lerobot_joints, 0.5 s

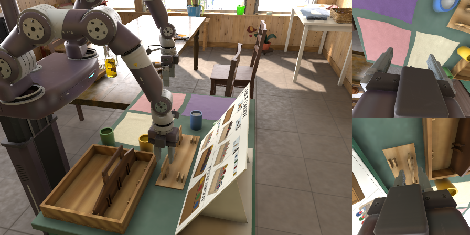R joints -10 50 29 75 0 26 103, 489 -117 930, -1 0 -100, -100 5 0, 36. L joints 18 30 18 108 0 25 -18, 409 301 1048, 0 0 -100, 0 -100 0, 94. Torso joints 862. Base. Camera 695 -816 1538, -19 83 -52, 98 21 -2
{"right_j1.pos": -9.6, "right_j2.pos": 50.3, "right_j3.pos": 28.6, "right_j4.pos": 75.3, "right_j5.pos": -0.5, "right_j6.pos": 26.1, "right_j7.pos": 103.0, "right_grip.pos": 38, "left_j1.pos": 17.8, "left_j2.pos": 29.8, "left_j3.pos": 17.7, "left_j4.pos": 107.8, "left_j5.pos": 0.0, "left_j6.pos": 24.6, "left_j7.pos": -17.8, "left_grip.pos": 100, "t1.pos": 861.7, "forward.pos": 0.0, "left.pos": 0.0, "turn_left.pos": 0.0}

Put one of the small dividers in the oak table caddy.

{"right_j1.pos": -9.5, "right_j2.pos": 53.0, "right_j3.pos": 29.0, "right_j4.pos": 73.6, "right_j5.pos": -0.3, "right_j6.pos": 24.2, "right_j7.pos": 102.8, "right_grip.pos": 38, "left_j1.pos": 17.8, "left_j2.pos": 29.9, "left_j3.pos": 17.7, "left_j4.pos": 107.7, "left_j5.pos": 0.0, "left_j6.pos": 24.7, "left_j7.pos": -17.8, "left_grip.pos": 100, "t1.pos": 861.7, "forward.pos": -0.2, "left.pos": 0.0, "turn_left.pos": 0.0}
